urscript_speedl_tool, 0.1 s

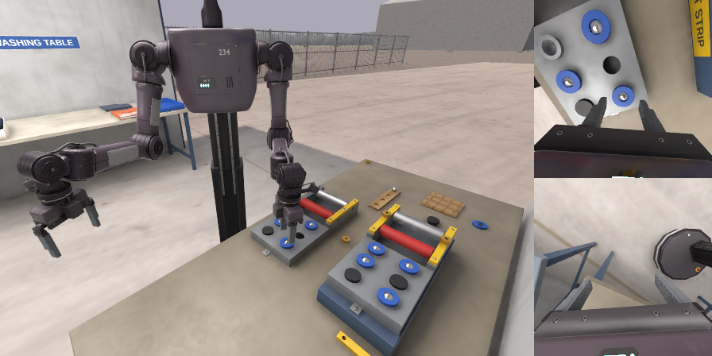R -514 453 506, 0 100 0, 24 0 97, 110. L 63 531 606, 0 100 0, 32 0 -95, 56. Base. Camera 619, 0 48 88, 100 0 0

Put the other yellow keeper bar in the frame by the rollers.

speedl(in_tool([0.000, 0.000, 0.000, 0.00, 0.00, 0.00]), a=5) # right
rq_move(0) # right
speedl(in_tool([0.000, 0.000, 0.000, 0.00, 0.00, 0.00]), a=5) # left
rq_move(126) # left
set_base([0.004, 0.004, -0.03])
